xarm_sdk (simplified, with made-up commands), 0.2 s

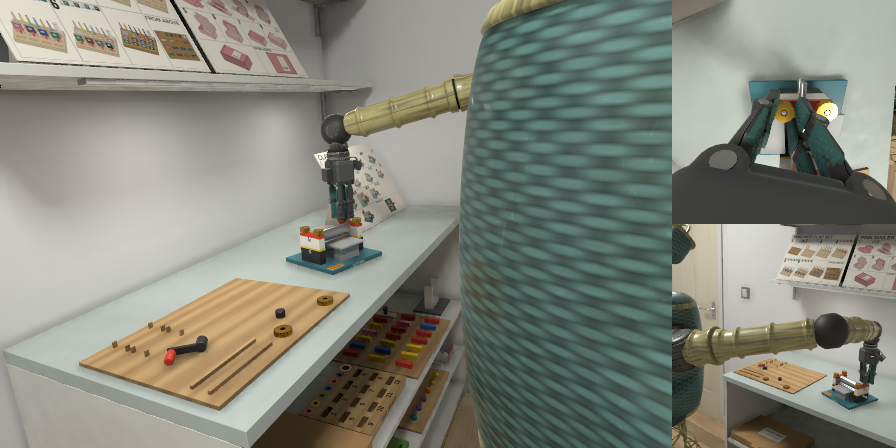R 869 -318 117, 0 -1 -100, -98 22 0, 22. Base. Camera -102 480 395, 76 -60 -24, -63 -77 -7
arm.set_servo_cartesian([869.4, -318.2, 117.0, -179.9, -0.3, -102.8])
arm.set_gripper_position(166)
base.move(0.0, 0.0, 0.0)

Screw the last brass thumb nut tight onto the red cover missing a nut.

arm.set_servo_cartesian([868.9, -318.3, 117.3, -179.9, -0.2, -103.3])
arm.set_gripper_position(243)
